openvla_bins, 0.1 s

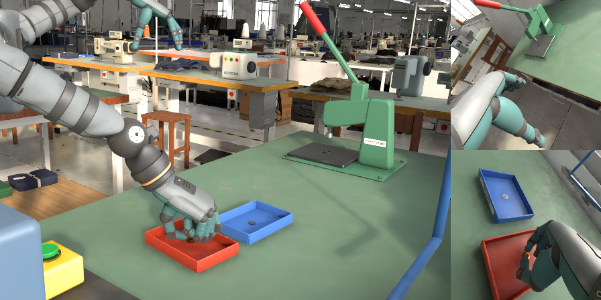R -59 163 773, -6 93 35, 100 6 2, 4, tips 18 32 106, 18 59 108, 6 44 69, -10 41 61, -21 40 55. L -182 -279 1180, -4 96 28, -94 5 -34, 96, tips 15 12 123, 21 -106 124, 4 -106 125, -13 -107 122, -28 -104 102. Camera 380, 4 -96 -27

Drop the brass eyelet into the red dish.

128 128 128 128 128 128 8 128 128 128 128 128 129 128 128 128 128 128 128 128 128 128 128 128 128 128 128 128 255 128 128 128 128 128 128 128 128 128 128 128 128 128 128 128
